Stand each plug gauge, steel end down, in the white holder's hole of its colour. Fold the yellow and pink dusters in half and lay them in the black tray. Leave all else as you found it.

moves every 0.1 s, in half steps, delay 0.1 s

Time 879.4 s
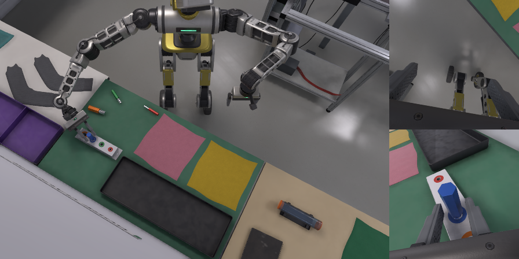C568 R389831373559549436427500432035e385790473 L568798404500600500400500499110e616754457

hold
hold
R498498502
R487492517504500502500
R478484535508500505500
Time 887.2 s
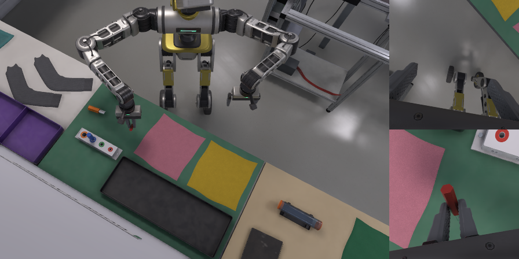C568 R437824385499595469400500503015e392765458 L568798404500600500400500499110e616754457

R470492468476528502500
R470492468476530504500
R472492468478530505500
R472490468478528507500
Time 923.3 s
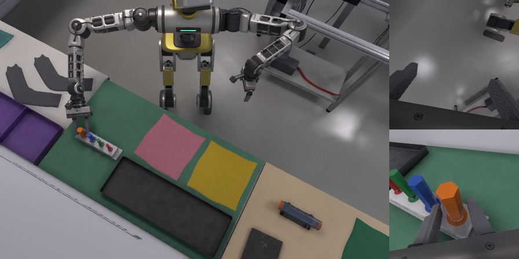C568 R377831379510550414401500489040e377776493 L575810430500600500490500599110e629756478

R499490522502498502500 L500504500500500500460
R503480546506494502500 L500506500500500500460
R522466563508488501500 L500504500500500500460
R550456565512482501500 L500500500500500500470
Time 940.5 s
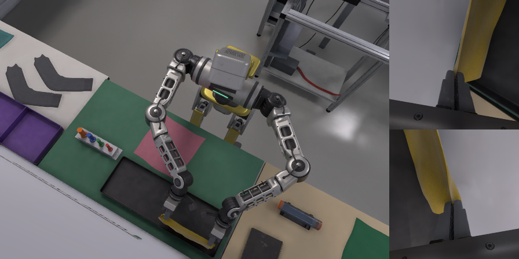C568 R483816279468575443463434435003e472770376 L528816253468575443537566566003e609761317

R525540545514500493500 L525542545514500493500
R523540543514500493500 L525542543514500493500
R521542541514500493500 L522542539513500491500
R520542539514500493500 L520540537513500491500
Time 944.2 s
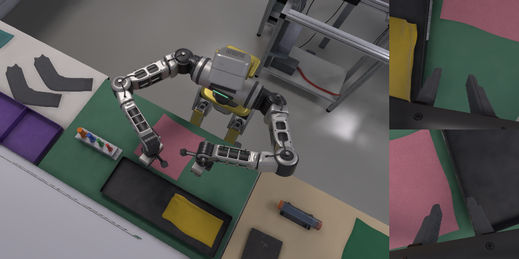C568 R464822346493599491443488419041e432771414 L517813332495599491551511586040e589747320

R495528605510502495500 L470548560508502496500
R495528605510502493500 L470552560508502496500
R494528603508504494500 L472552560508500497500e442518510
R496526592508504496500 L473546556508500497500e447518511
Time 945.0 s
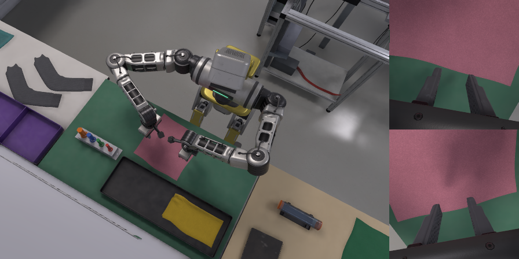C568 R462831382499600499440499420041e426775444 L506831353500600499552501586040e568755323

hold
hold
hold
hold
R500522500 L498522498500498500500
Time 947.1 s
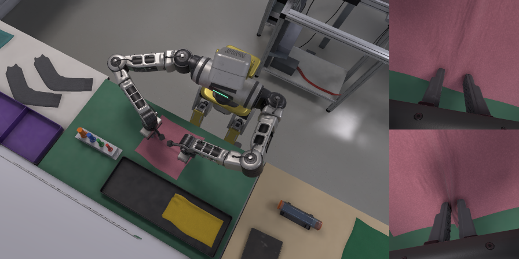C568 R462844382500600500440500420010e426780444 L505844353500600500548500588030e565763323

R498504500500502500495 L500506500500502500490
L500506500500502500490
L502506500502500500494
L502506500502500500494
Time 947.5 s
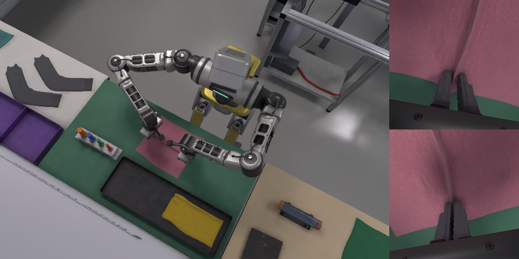C568 R462844382500600500440500420003e426780444 L505844353500600499549501587011e565763323

hold
hold
R498482500 L502482500498500500500e498480504
R498456498498498502500 L502456498
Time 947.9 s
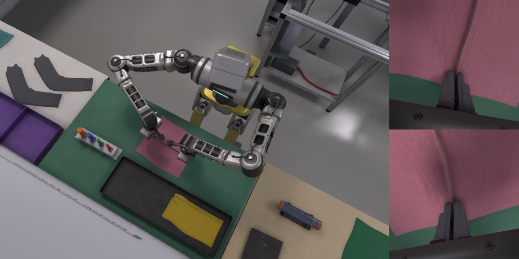C568 R462844382500600500440500420003e426780444 L505844353500600500549500587003e565763323

R498428498496498502500 L500428498496500502500
R498414498494498504500 L500416498494500502500
R494412492494498504500e498464500 L495412490494500502500
R489414483494498504500e500464494 L489412481492500503500e510474503
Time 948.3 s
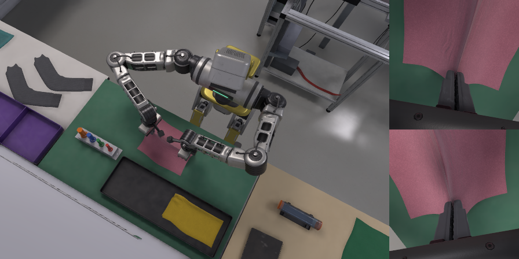C568 R462830382498600497441496420003e426775445 L505830353498600497548504587003e568754324

R475416459488498507500e501468484 L478416461486500507500e511452513
R464420440485496511500 L466420442483500509500e507444518
R455426427481496513500 L458426431481500511500e503460516
R451436419481496513500 L455436423481500511500e497476512
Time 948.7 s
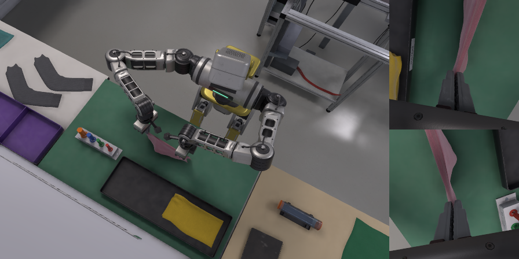C568 R456810372492599487443485419003e426767440 L499810343492599486548516586003e570743327

R446450413481496513500 L451450415481500509500e491486511
R444464407481494513500 L446464411481500509500e483496509
R442482403483494513500 L444484407481500511500e476508508
R440498400483496511500 L444498405481502511500e472516506
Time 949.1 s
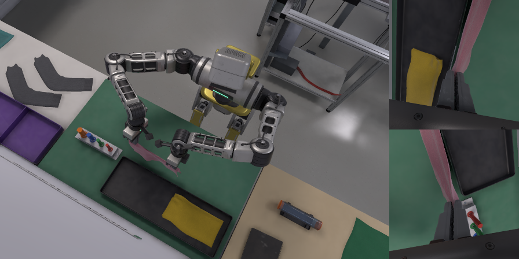C568 R446800355485595475448470420003e427764434 L490800328486596474546529584003e568741328

R440508400483496511500 L444506405481502509500
R440512402483496511500 L444510405481500509500
R440514402483496513500 L444514405483500511500
R440512402483496513500 L444514407483500511500
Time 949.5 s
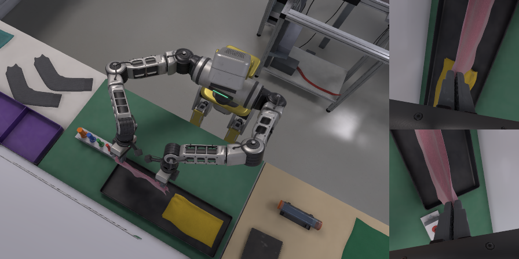C568 R431801331478590462454455423003e430766420 L476801305478589460544545578003e559748330

R444512409483496511500 L448512413483500509500e451534521
R451510421485498509500 L453510425484500507500
R462510440488498507500 L464508442488500507500
R475508459492498506500 L477508459492500504500
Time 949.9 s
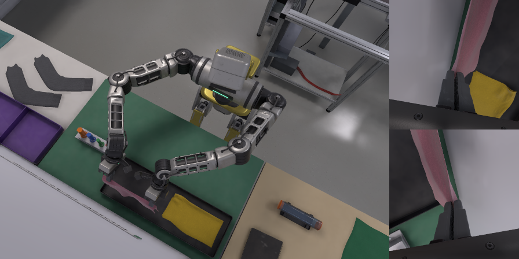C568 R420802313473583452459444428003e434768410 L466802287473583451541556572003e549756335

R487504479 L489504481494500502500
L496502494
hold
hold
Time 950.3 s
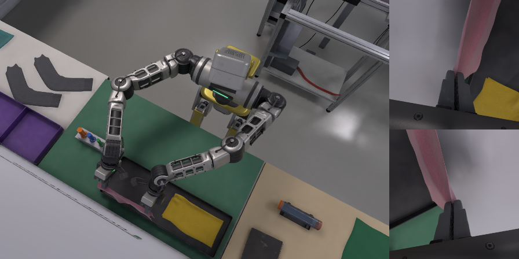C568 R418803309471581450460442429003e436769408 L464803283472581449540558571003e547758336

hold
hold
hold
hold
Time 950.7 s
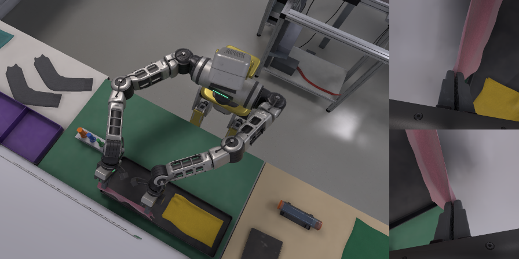C568 R418803309471581449460442429003e435769408 L464803283472581449540559570003e547758336

hold
hold
hold
hold
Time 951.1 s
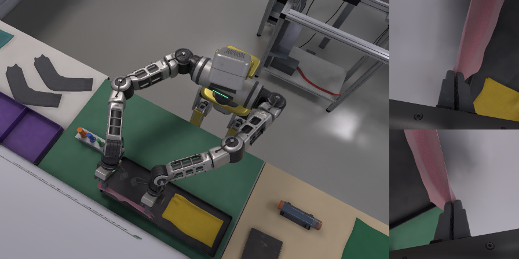C568 R418803309471581449460442429003e435769408 L464803283472581449540559570003e547758336

R498522502498500500500 L498522502500500502500
R499544508 L498544506
R503556516 L503556516502500500500
R510552525502500498500 L510554525504500498500
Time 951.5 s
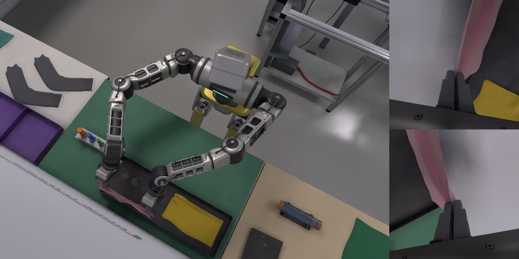C568 R418808310471581449461441429003e435771410 L463808284471581449540559570003e548760335

R518548535506500496500 L518546535506500498500
R523542541508500496500 L523542541506500498500e523492483
R525540545508500497500 L527540542508500496500
R525542545508500496500 L525540545508500496500
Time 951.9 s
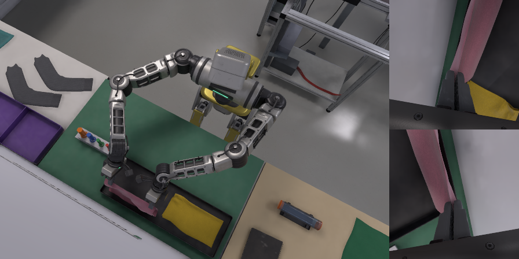C568 R421818317473583451459445427003e432775415 L467818291472583452540556572003e552761332

R523542541508500496500 L523542543508500496500
R520540539508500496500 L522542539508500496500
R520542537508500496500 L522542537508500496500
R520542537508500496500 L520542535510500495500
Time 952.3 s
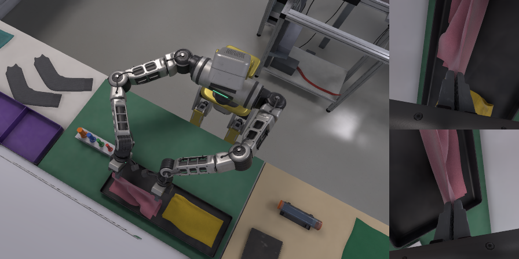C568 R426827326476586456458450425003e430778421 L472827300475586456542550575003e555761329

R520542535510500495500 L520542535510500493500
R518542533510500495500 L520542535508500494500e502508498
R516538531508500496500 L518538531508500496500e502506498
R514530527506500496500 L514532525506500498500
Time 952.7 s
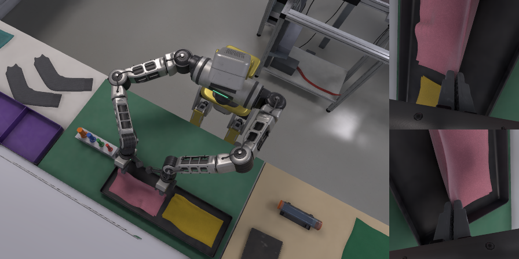C568 R431836333479590462456456422003e429781425 L476836308478590462544544578003e557764328

R509518515 L509518513504500498500
hold
L500500500
L500500500
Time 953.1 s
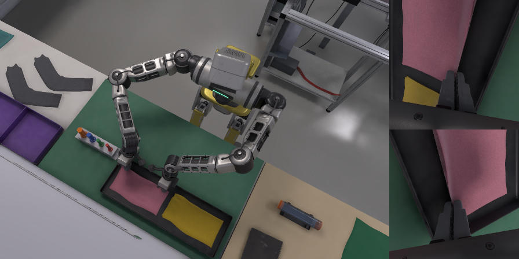C568 R433841337480591464455459420003e429782427 L478841311480591465545541580003e557765327

R498500498500500500518 L500500500500500500517
hold
R500500500
hold
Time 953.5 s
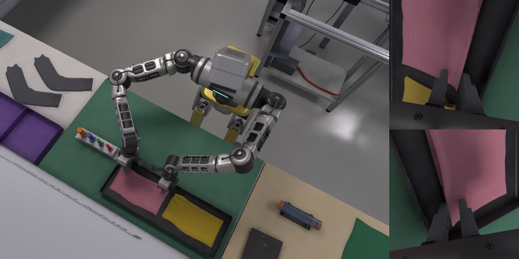C568 R432841337480591464455459421021e429782427 L478841311480591465545541580020e557765327

hold
hold
R502480504 L502480504
R504458508500500500503 L504458508500500500503
R509436517502500500500 L511438517
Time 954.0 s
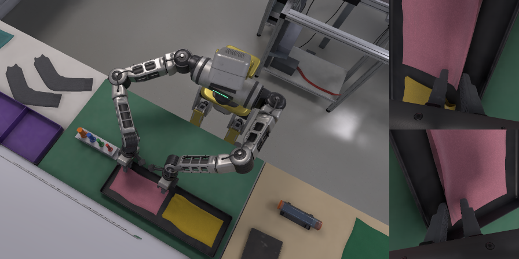C568 R433838337480591464455459421021e428780428 L478838312480591465545541580020e558762327

R514428531504500498515 L518428527504500498516
R521428549510500495500e492462525 L531428542512500493500e524448498
R526434564517500491515 L542434555517500489515
R531440572521500489500 L546440563519500489500
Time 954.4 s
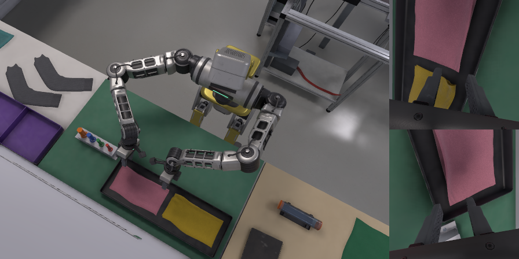C568 R436825344482593467455462419038e427775432 L482825317481593468545537581038e562755326

R531444574521500489512 L548444565519500489511
R528450568519500491500 L546448559517500489500
R524456561517500491505 L539456552515500489506
R519466547514500493500 L529468540513500491500e512478503
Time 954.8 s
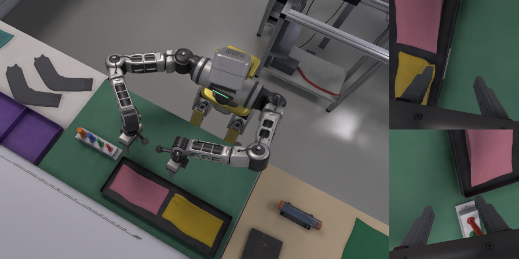C568 R442812359489597481452478415065e426770438 L492812331489597481548522585064e568747326

R514476533510500495500 L520476529510500493500e508482503
R507488518 L511488515
R502496504502500498500
L500500500
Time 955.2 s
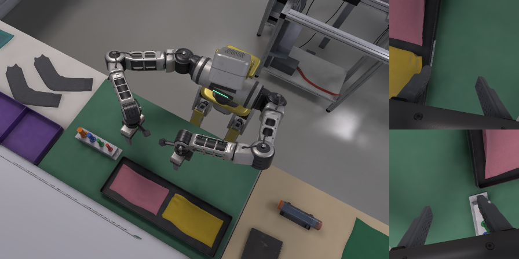C568 R445807367492599488452485414070e426767440 L497807337493599487549514586070e570744326

hold
hold
hold
hold
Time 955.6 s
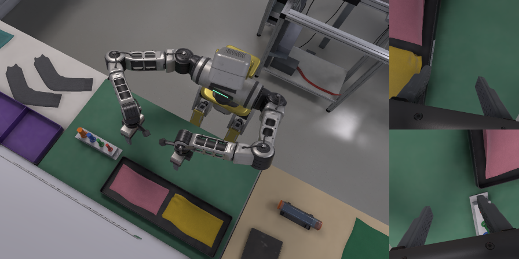C568 R445807367493599488452486414070e426767440 L497807337493599488549514586070e570744326

hold
hold
hold
hold
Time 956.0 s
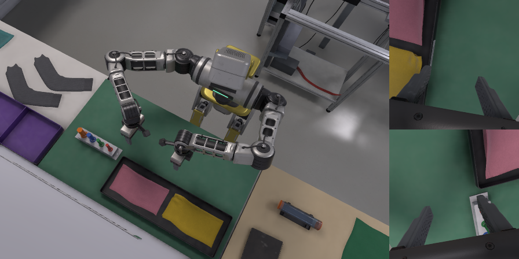C568 R445807367493599488452486414070e426767440 L497807337493599488549514586070e570744326

hold
hold
hold
hold
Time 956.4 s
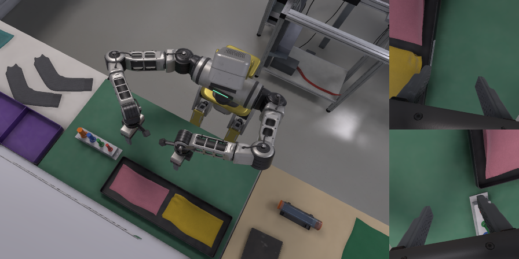C568 R445807367493599488452486414070e426767440 L497807337493599488549514586070e570744326

done
